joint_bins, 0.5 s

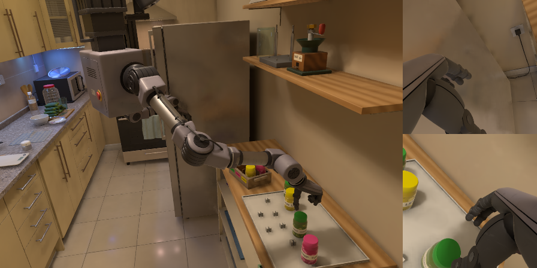R joints -1 55 67 62 -39 -8, 420 -697 1011, 0 0 -100, 97 -24 0, 66, tips 15 7 125, 24 87 126, 5 87 126, -11 40 66, -27 38 59. L joints 21 19 73 22 -58 -7, 590 426 1004, 0 0 -100, -100 0 0, 96, tips 15 12 123, 26 -105 124, 5 -106 125, -16 -106 122, -40 -102 103. Torso joints 675. Base. Camera -401 -1202 1699, 53 76 -38, 80 -59 -6

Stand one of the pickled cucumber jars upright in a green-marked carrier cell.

125 129 130 128 129 130 175 128 128 128 128 128 128 128 128 128 128 128 128 128 128 128 126 129 130 129 128 128 255 128 128 128 128 128 128 128 128 128 128 128 128 128 128 128 128 114 131 130
